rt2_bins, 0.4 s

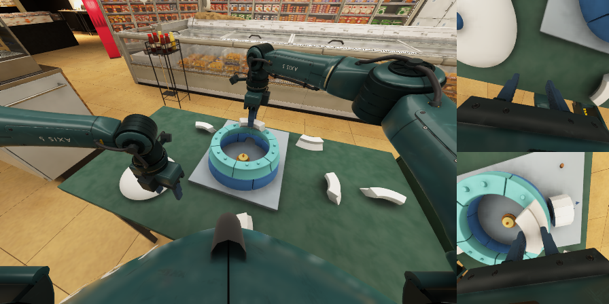R 594 -89 152, -1 0 -100, 94 -35 0, 32. L 331 170 90, -1 0 -100, -31 -95 0, 54. Base. Head 0 46. Camera 110 0 481, 70 0 -72, 0 -100 0

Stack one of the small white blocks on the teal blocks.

0 128 128 127 128 128 128 141 128 128 128 128 128 128 129 128 128 128 128 128
